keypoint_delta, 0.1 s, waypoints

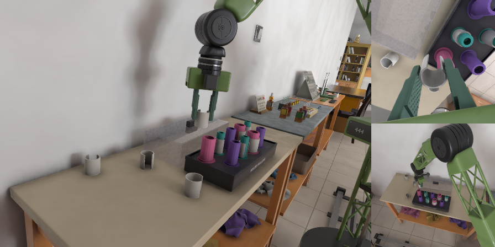R 67 183 661, -1 100 -1, 99 1 15, 36. Base. Camera 332, 3 29 96, 99 -11 0

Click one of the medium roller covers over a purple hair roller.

R565499550510500502493499500 B500501500
